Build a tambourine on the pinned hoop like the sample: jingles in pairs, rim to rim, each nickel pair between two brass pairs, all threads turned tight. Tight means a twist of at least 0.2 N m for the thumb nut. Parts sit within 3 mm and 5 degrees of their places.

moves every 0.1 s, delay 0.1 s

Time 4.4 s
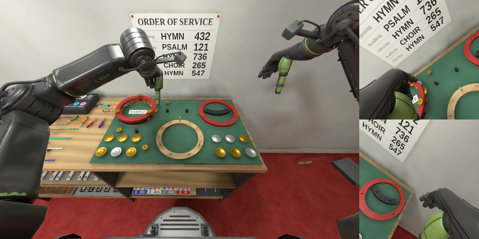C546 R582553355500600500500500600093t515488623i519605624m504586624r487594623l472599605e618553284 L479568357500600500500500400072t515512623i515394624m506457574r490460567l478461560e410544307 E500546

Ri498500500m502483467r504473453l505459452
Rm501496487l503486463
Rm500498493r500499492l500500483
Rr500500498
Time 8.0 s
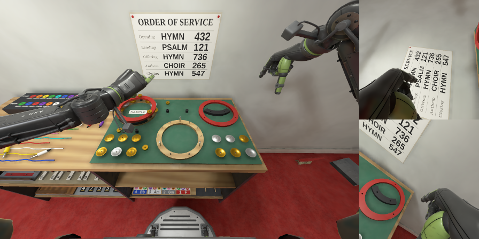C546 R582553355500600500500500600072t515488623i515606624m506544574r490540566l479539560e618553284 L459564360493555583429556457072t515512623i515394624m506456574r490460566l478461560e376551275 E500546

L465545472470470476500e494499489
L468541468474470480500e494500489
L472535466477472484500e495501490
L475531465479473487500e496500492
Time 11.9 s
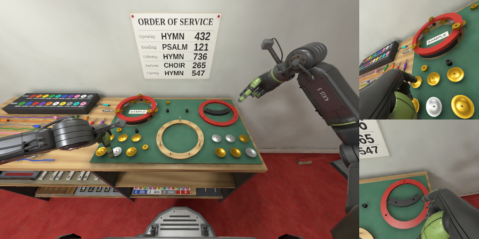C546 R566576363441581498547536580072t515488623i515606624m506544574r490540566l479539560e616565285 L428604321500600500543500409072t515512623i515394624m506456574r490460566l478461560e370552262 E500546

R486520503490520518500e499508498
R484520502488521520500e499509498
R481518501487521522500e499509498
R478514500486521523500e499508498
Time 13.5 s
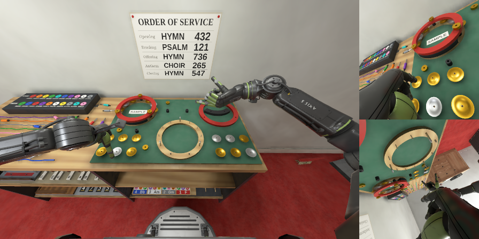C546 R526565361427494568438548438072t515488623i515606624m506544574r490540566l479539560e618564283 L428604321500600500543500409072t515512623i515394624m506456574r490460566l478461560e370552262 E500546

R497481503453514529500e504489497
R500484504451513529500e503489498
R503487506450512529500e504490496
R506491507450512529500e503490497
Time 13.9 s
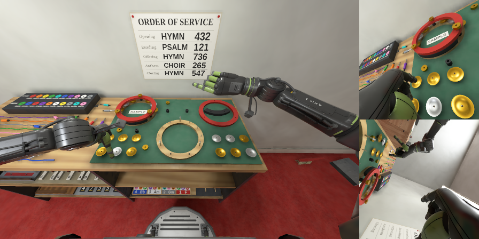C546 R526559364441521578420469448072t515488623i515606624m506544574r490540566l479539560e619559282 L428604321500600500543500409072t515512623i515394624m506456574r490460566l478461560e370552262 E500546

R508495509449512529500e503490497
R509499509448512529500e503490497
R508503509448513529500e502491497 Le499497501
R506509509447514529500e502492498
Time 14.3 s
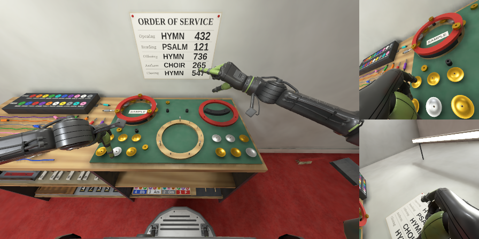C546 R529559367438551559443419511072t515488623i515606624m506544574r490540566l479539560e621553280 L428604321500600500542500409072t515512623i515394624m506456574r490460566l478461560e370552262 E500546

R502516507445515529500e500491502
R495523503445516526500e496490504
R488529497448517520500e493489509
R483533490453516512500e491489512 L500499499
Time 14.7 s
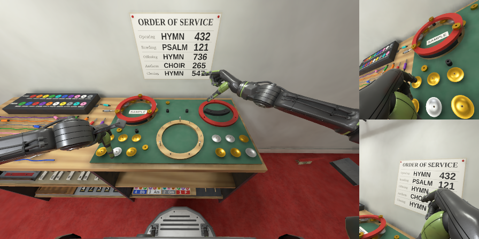C546 R528569369425560528486445582072t515488623i515606624m506544574r490540566l479539560e620550281 L428604321500600500543500409072t515512623i515394624m506456574r490460566l478461560e370551262 E500546

R481533485459515506500e489488514
R482535480464514501500e486487516
R485533477469514496500e485487516
R489531474473514492500e486488515
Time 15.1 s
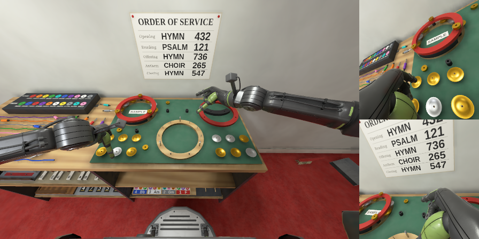C546 R520585361424565508511501599072t515488623i515606624m506544574r490540566l479539560e616544287 L429604321500600500543500409072t515512623i515394624m506456574r490460566l478461560e370551262 E500546

R494529472477513490500e485486514
R499526471480513489500e485486513
R503523471482514487500e484488513
R507520472485513486500e484488512
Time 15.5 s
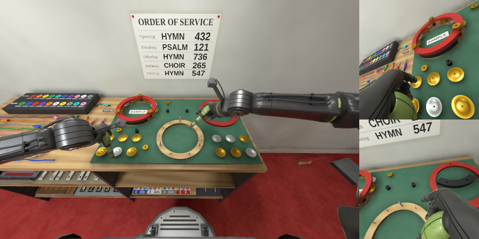C546 R519598348436577499534530589072t515488623i515606624m506544574r490540566l479539560e610539293 L429604321500600500543500409072t515512623i515394624m506456574r490460566l478461560e370551262 E500546

R511517473487513485500e484488511
R514514474489513485500e484488510
R517510476492512485500
R518507478494511485500
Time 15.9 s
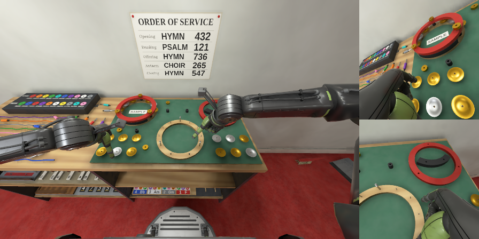C546 R525605336454589495559535573072t515488623i515606624m506544574r490540566l479539560e603534297 L429604321500600500543500409072t515512623i515394624m506456574r490460566l478461560e370551262 E500546

R518504480495510485500
R518502482497509486500
R518500484498508487500
R518498485499508487500
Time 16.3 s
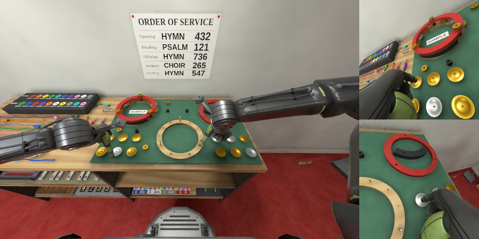C546 R534607328473596496576524561072t515488623i515606624m506544574r490540566l479539560e598530300 L429604321500600500543500409072t515512623i515394624m506456574r490460566l478461560e370551262 E500546

R517497487500507488500
R515496489501506490500
R513495491501505491500
R511495492500504492500
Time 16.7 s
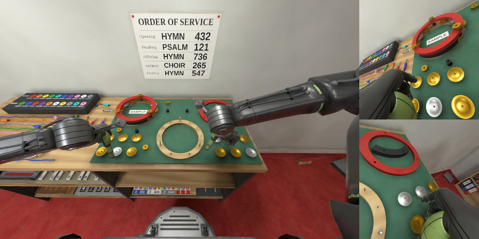C546 R541606323490599498584510553072t515488623i515606624m506544574r490540566l479539560e595527301 L429604321500600500543500409072t515512623i515394624m506456574r490460566l478461560e370551262 E500546

R509496494501503493500
R507496495501502495500
R505497496500502497500
R504498497500501498500
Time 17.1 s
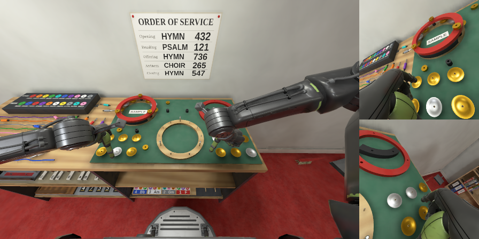C546 R545604321499600500587501549072t515488623i515606624m506544574r490540566l479539560e592525302 L429604321500600500543500409072t515512623i515394624m506456574r490460566l478461560e370551262 E500546

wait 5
R501499499
hold
hold
R501500498t500510502i500490502
R501502498t500512502i500489502
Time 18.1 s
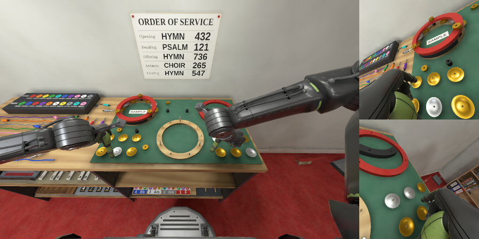C546 R546604321500600500587500549071t515488623i515605624m506544574r490540566l479539560e592525302 L429604321500600500543500409072t515512623i515394624m506456574r490460566l478461560e370551262 E500546

R501503498t500513500i500487499
R501503498t500509497i500489493
R501503498t500509491i500488486
R501503499t500512483i500491484
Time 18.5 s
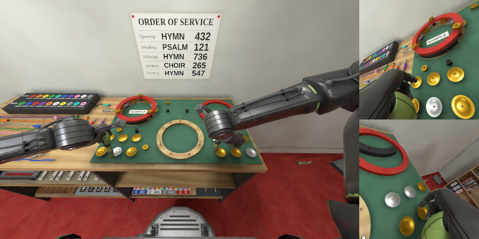C546 R546606320500600500587500549045t515505623i515586621m506544574r490540566l479539560e592526302 L429604321500600500543500409072t515512623i515394624m506456574r490460566l478461560e370551262 E500546

R501504498t501516492i500493501m500500499r500501499l500500499
R501505498t499500498i500499497m501500500r500501500l500500499
R501505498t499501498i500498498m500499500
R501505498t500512495i502486492m500500498r500500498l500500499
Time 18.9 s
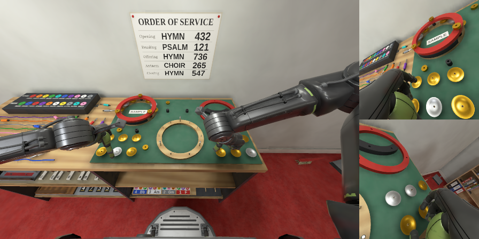C546 R546608320500600500587500549030t516516613i515577612m507544574r490540566l479539559e592527303 L429604321500600500543500409072t515512623i515394624m506456574r490460566l478461560e370551262 E500546

R501506498t500499497i500501497m499500500r500499500l500500501
R501506498t501503498i501497496m500501500r500500499l501500500
R501504498t500493498i499508500m500500501r500500501l500500501
R501503498t500496498m500500501
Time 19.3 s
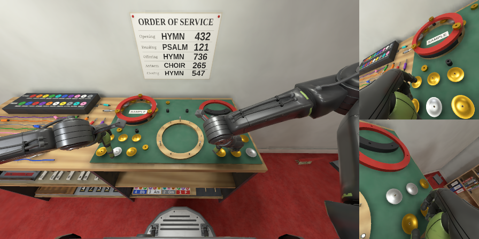C546 R546611320500600500587500549023t516520609i517573606m506544573r490540565l479539559e591529304 L429604321500600500543500409072t515512623i515394624m506456574r490460566l478461560e370551262 E500546

R501503498e498499501
R501503498
R501502499
R501504499
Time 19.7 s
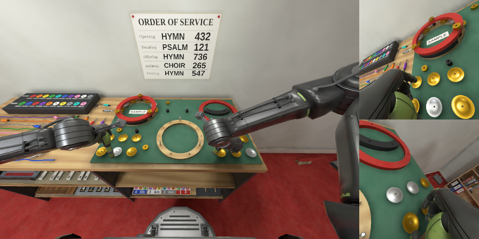C546 R546613319500600500587500549030t516516607i516578608m506544574r490540566l478539560e591529304 L429604321500600500543500409072t515512623i515394624m506456574r490460566l478461560e370551262 E500546

R501510499
R501515499
R501514499
R500510499
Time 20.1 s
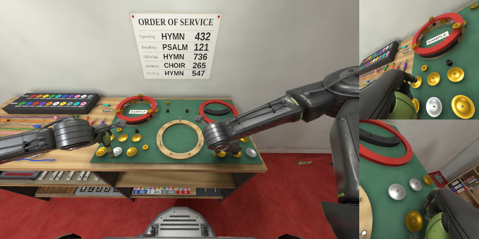C546 R546618319500600500587500549030t516516607i516578608m506544574r490540566l478539560e590532305 L429604321500600500543500409072t515512623i515394624m506456574r490460566l478461560e370551262 E500546

R500507499
R501504499
hold
hold
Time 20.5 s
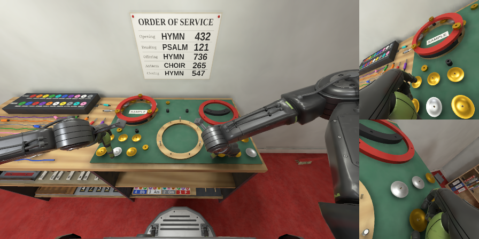C546 R546621319500600500587500549030t516516607i516578608m506544574r490540566l478539560e589535306 L429604321500600500543500409072t515512623i515394624m506456574r490460566l478461560e370551262 E500546

hold
Rt501504499i501495500
hold
Rt501505499i501495500
Rt500501500i500499500
Rt500503500i500497499m500500497r500500498l501500498
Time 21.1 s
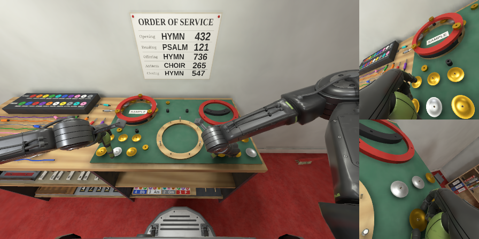C546 R546621319500600500587500549024t517519606i517574608m506544574r490540566l478539560e589535306 L429604321500600500543500409072t515512623i515394624m506456574r490460566l478461560e370551262 E500546

Rt500503499r500500497
R501497499t500504499i500497499m500500497r500500497l501500497
R501493499m500500497r500500497
R498486502501499500500i501495499m500500497r500500497l501500498
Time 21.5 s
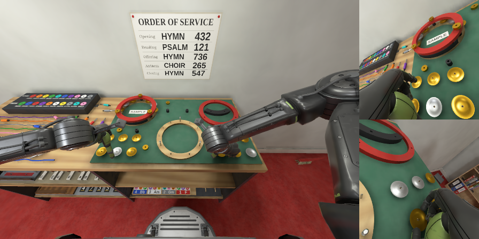C546 R546621319500600500587500549023t516520606i517573608m506544572r490540564l479539558e589535306 L429604321500600500543500409072t515512623i515394624m506456574r490460566l478461560e370551262 E500546

R494478508501496500500m500500497r500500497l500500498
R488477517500491501500t501504499m500500497r500500497l500500498e495483497
R481481527500488501500e491485500
R476486534500486500500t500504499m500500497r500501498l500501498e486492504
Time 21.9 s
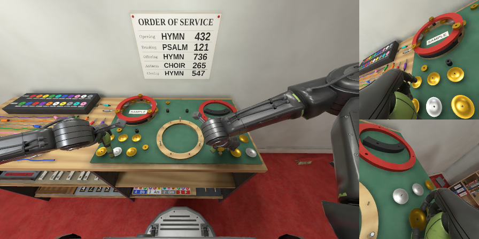C546 R543613323500600500584500555022t517521606i517572608m506544567r490540560l479539555e589530305 L429604321500600500542500409072t515512623i515394624m506456574r490460566l478461560e370551262 E500546

R474493537500485500500e482499507
R473497539501485500500e482501508
R473499538501485501500m500501500r499502499l500501499e482503508
R473500538501485501500e482506508
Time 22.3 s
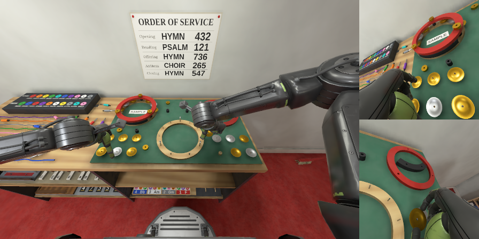C546 R532609340500600499570500572022t517521607i517573608m506544565r490541558l479540553e582528308 L429604321500600500543500409072t515512623i515394624m506456574r490460566l478461560e371551262 E500546

R474501538501485501500e481507508
R476504535501486500500e483508507
R480507530501488500500e483511507
R484509522501491501500e488510505
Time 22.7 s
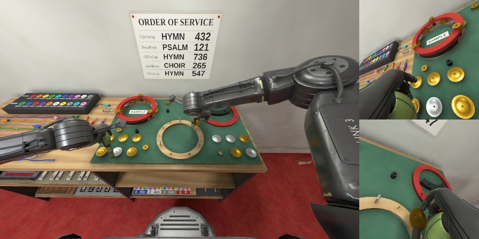C546 R520610356500600499552500585023t517521607i517573608m506545565r490542557l478541552e573531311 L429604321500600500543500409072t515512623i515394624m506456574r490460566l478461560e371551262 E500546

R489507515501493501500
R495505508501496501500
R499502503
hold
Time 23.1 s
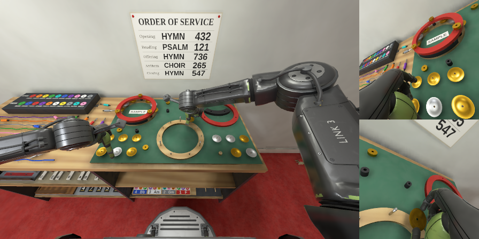C546 R514614364500600500542501591023t517521607i517573608m506545565r490542557l478541552e569534313 L429604320500600500543500409072t515512623i515394624m506456574r490460566l478461560e371551262 E500546

hold
hold
R501500497 L501501499t500489502i500511502
R502501496 L501503499
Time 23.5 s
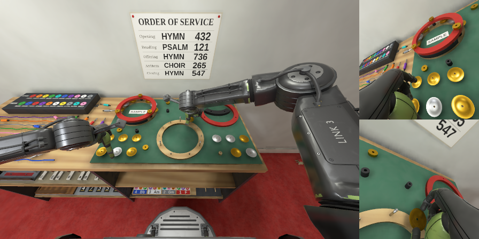C546 R514614364499600500542500591023t517521607i517573608m506545565r490542557l478541552e569534313 L429604321500600500542500409071t515512623i515395624m506456574r490460566l478461560e371551262 E500546

R502502497 L502503498t500488500i500513499
R501503498 L502502498t500491496i500511492
R501503498 L502503499t500491492i500512486
R501504499 L501503499t500488484i500509485
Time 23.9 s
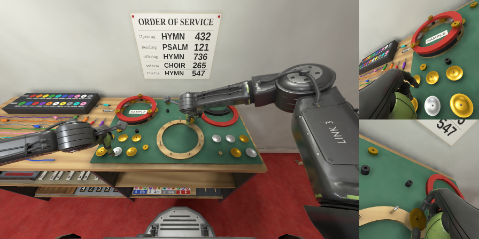C546 R514615364499600500542500591023t517521607i517573608m506545565r490542557l478541552e569535313 L429606320500600500542500409045t515495623i515415620m506456574r490460566l478461560e371552263 E500546

R501507499 L501503499t500491486i500503492
R501509499 L501503498i500501496
R501508499 L502503498t499499499i500502499
R501506499 L502503499t500495500i501506498m500500498r500499498l501500498
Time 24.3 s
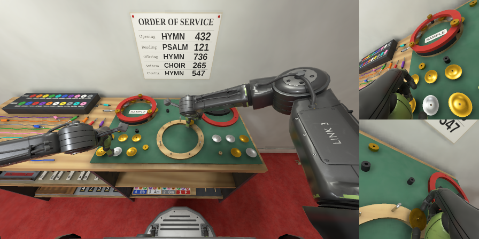C546 R515619363499600500542500591023t517521607i517573608m506545565r490542557l478541552e569537313 L429608320500600500543500410031t515485607i516421608m506456574r490460566l478461560e371553263 E500546

L502503499t500500499i500500499m501500500r500499500l501500500
L501503498t501501499m500500501
L501503498m500500501r500500501l500500501
R500499499 L501503499
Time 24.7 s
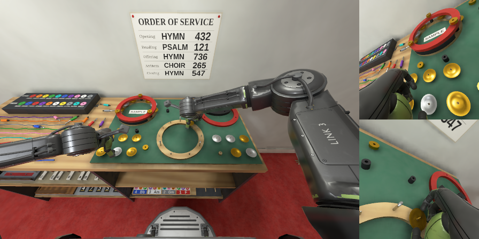C546 R515620363499600500542500591023t517521607i517573608m506545565r490542557l478541552e569538314 L430610320500600500542500409030t516484607i516422607m506457574r490459566l479461560e371553263 E500546

L502503499
L502503499
L502502499
L501504499
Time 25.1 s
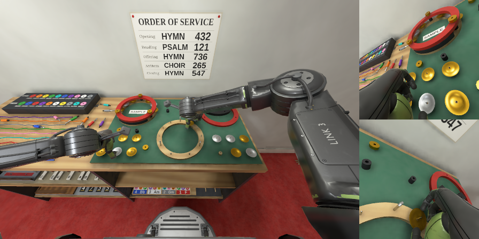C546 R514620363499600500542500591023t517521607i517573608m506545565r490542557l478541552e569538314 L430612320500600500543500410030t516484607i516422607m506456574r490460566l479461560e371554264 E500546

L501510498
L501515498
L501514499
L501510499
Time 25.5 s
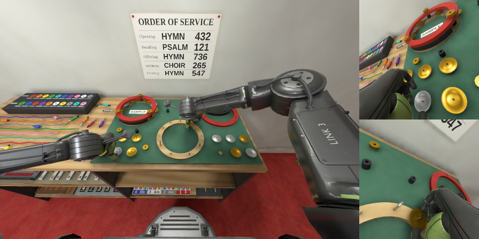C546 R514620363499600500542500591023t517521607i517573608m506545565r490542557l478541552e569538314 L430617319500600500543500410030t516484607i516422607m506456574r490460566l479461560e371556264 E500546

L501506499
L501503499
L501501499
hold
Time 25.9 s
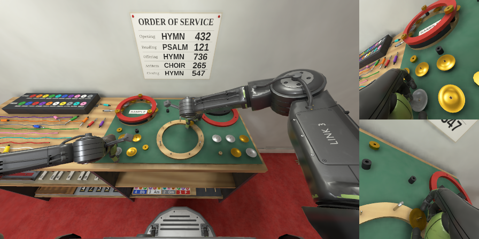C546 R514620363499600500542500591023t517521607i517573608m506545565r490542557l478541552e569538314 L430620319500600500542500409030t516484607i516422607m506456574r490460566l479461560e372557264 E500546

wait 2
Rt500502499i500498499 Lt500496499i500505500
Rt500501500i500499500
Rt500498500i500502500 Li500505500
Rt498496501i500504500 Li500501500
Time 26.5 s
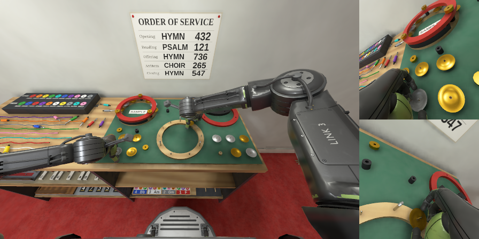C546 R514620363499600500542500591023t517521606i517573608m506545565r490542557l478541552e569538314 L430620319500600500543500409026t516482607i516425607m506456574r490460566l479461560e372557265 E500546

Rt499495501i499506500m500499502r500500502l500500502 Lt500497499i500503499m500500497r500500498l500500498
Rm500499505r500500503 Lt500497499r500500497l501500497
Rm500499507r500500504l501497503 Lt501497499m500500497r500500497
Rm500500506r500498506l501498503 Li501503499m500500497r500500497l501500497
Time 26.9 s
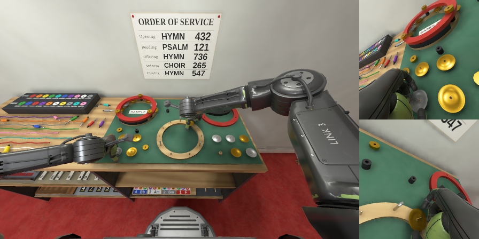C546 R514620363499600500542500591030t516516608i516578608m506544567r490542559l478541554e569538314 L430620319500600500543500410023t516480606i516426607m506456572r490460564l479461558e372557264 E500546

R501495499m500500504r500498504l501499503 L501496499t500497500m500500497r500500497
R502488499r500499503 L501492499t500496500i501504499m500500497r500500497l500500498
R507482494500502500500m500500501r500500502l500500502 L504486502m500500497r500500497l500500498
R517480485500506500500e512483494 L511479507500499500500m500500497r500499498l500499498
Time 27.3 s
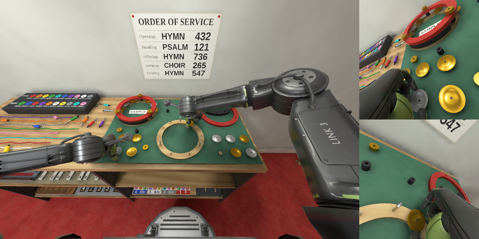C546 R515618363499600500542500591031t516515608i516579608m506543574r490540564l479539557e569537313 L430619319500600500543500410023t516479606i517426607m506456568r490460561l479461555e372557264 E500546

R527484476500509500500l500500502 L522479514500498501500
R535491469499512500500 L533485522500496501500t500496499m500499498r499499499l500499499e524498547
R538497466499514500500 L539492527500496500500e533499551
R539499465500514499500 L540496529501496500500e536501547
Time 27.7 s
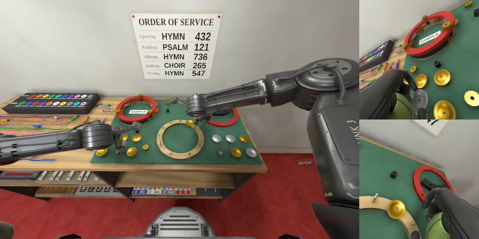C546 R525612354499600500554500584031t516515608i516579608m506543574r490540566l478539559e579531310 L439611326500600500546500411023t516479607i517426607m506456565r490459559l479460553e378555278 E500546

R539499464500514499500 L540498529501496500500r500499499l500499499e540503543
R538499464499515499500 L540498527500496500500e541503538
R538499464499515500500 L540499527501496501500e543504534
R539501464499514500500 L540501528501496501500e544503530
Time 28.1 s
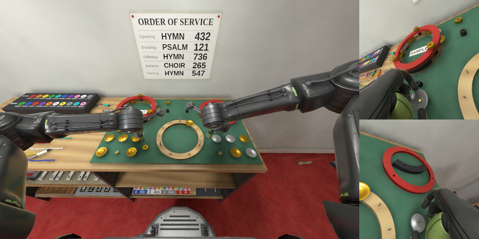C546 R542611339500600501571500570031t516515608i516579608m506543574r490540566l478539560e590529304 L456610339500600500551500414024t516479607i517426607m506455564r490458558l478459552e395556297 E500546

R537502466499513499500 L538501526500496500500
R532503470499512499500 L533502523501497500500
R525504476499510500500 L525503518501498500500
R517503483500507500500 L517502512501498499500
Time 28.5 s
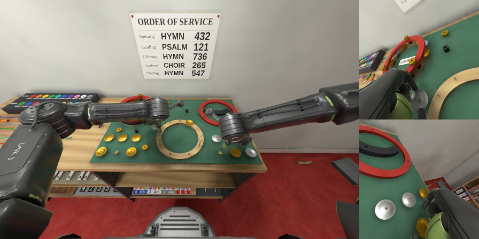C546 R557612324500600500584500555031t516515608i516579608m506543574r490540566l478539560e602530296 L473611350499600500556500417024t516479607i517426607m506455564r490458557l478458552e413558308 E500546

R509501489500504499500e504499496 L510501507
R503500495
hold
hold
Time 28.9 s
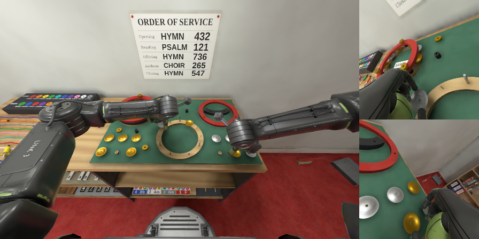C546 R563614319500600500587500549031t516515608i516579608m506543574r490540566l478539560e606530293 L478612355500600500558501418024t516479607i517426607m506455564r490458557l478458552e419559310 E500546

hold
hold
hold
R498498499
hold
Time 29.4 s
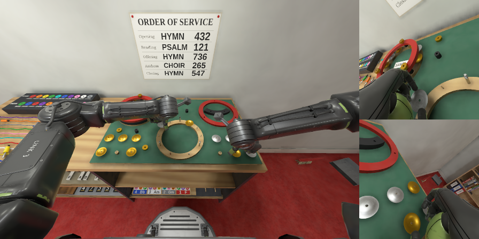C546 R563614319500600500587500549031t516515608i516579608m506543574r490540566l478539560e606530293 L478613354500600501558501418024t516479607i517426607m506455564r490458557l478458552e419559310 E500546

hold
L499499499
hold
R499501499
R500508499e502512502 L500501498
R500515498e504521503 L501504497
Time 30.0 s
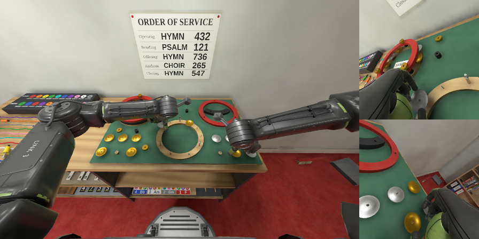C546 R562614319500600500587500549031t516515608i516579608m506543574r490540566l478539560e606531294 L478613354500600501558501418024t516479607i517426607m506455564r490458557l478458552e419559310 E500546

R500515498 L501506498
R500510499 L500506499
R500506499 L499508499
R499503499 L499510499
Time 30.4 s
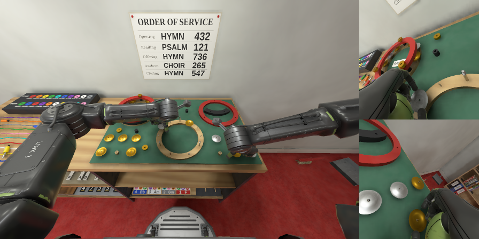C546 R563620319500600500587500549031t516515608i516579608m506543574r490540566l478539560e606537295 L478616354500600500558500418024t516479607i517426607m506455564r490458557l478458552e419560310 E500546

R499501499 L500509499
L500506499
L499503499
hold
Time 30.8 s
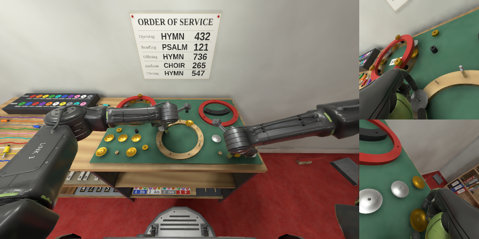C546 R563621319500600500587500549031t516515608i516579608m506543574r490540566l478539560e606538295 L478619354500600500558500418024t516479607i517426607m506455564r490458557l478458552e419563310 E500546

hold
Rt501503499i501495500 Lt501497499i500503500
Rt501504499 Lt500499500i500501500
Lt500501500i500499500
Ri500499499 L500499499t498503500i500497499
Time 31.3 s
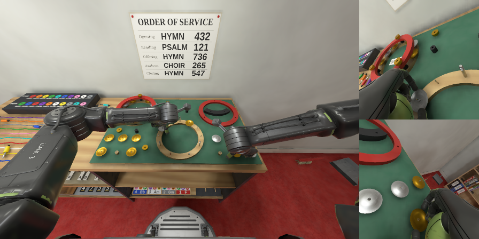C546 R563621319500600500587500549026t516518607i516575608m506543574r490540566l478539560e606538295 L478620354500600500558501418024t517479607i517426608m506455564r490458557l478458552e419563310 E500546

Rt500504499i500497498m500500498r500500498l501500498 Lt499505500i500495500
Ri500496499m500500497r500500497 Lm500501504r500500503l500500502
Rm500500497l501501497 Li499498500m500500506r500500504l501502505
Rt500503500m500500497r500500497 Lt500501500m500500506r500501503l500501504
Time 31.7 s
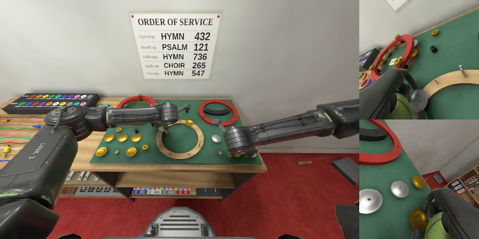C546 R563621319500600500587500549023t516520606i517573607m506544572r490540564l479539558e606538295 L478620354500600501558501418030t516484607i517422607m506456565r490458558l478458552e419563310 E500546

Rm500500497r500500497l501500498 L499498499m500500505r500500502
Rt501504499i501496499m500500497r500500497l500500498 L499492499m500501504r500500502l500500502
Rm500500497r500500497l500500498 L498485498r500500502e499491501
R499495499 L493481492500497500500r500500502e495488500
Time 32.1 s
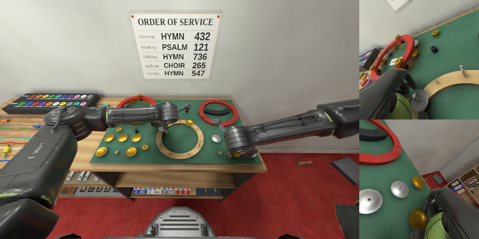C546 R563621319500600500587500549022t516521607i517573607m506544568r490540561l479540555e606538295 L478618354500600501558501418031t516484607i516422607m506456573r490459562l478460557e419562310 E500546

R498488500t500504499m500501498r500501498l500501498 L486480484500494500500r500500502l500500501e490487498
R490478505500501500500 L477485474500491500500e483482495
R480471511 L470491467500488500500e480475493
R467475519500502500500m500500499r500501499 L468496464499487500500r500501501l501501501
